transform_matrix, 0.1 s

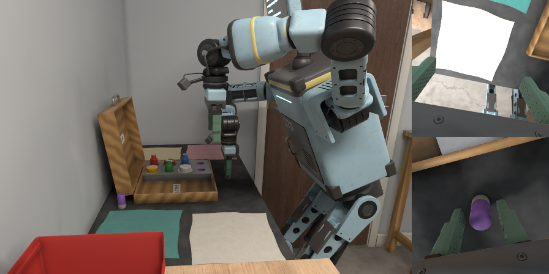R 345 -101 840, 0 0 -100, -1 -100 0, 43. L 446 287 1121, 0 0 -100, 0 -100 0, 110. Base. Camera 526 1061 1332, -7 -96 -28, -100 7 0
right matrix: 1.000 -0.007 0.001 0.345 -0.007 -1.000 -0.001 -0.101 0.001 0.001 -1.000 0.840; gripper: 0.043
left matrix: 1.000 0.001 0.002 0.446 0.001 -1.000 0.000 0.287 0.002 0.000 -1.000 1.121; gripper: 0.110
base: 0.000 0.000 0.000

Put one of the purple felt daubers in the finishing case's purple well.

right matrix: 1.000 -0.005 0.000 0.345 -0.005 -1.000 -0.003 -0.101 0.000 0.003 -1.000 0.837
left matrix: 1.000 0.001 0.002 0.446 0.001 -1.000 -0.001 0.288 0.002 0.001 -1.000 1.121
